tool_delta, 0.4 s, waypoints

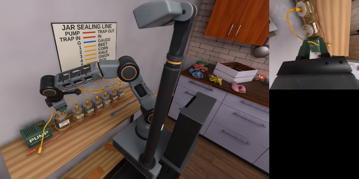R -347 496 563, -9 92 39, 61 35 -70, 30. Base. Camera 757, 5 53 85, 99 -10 0

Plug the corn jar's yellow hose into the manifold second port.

R415539543518500451500
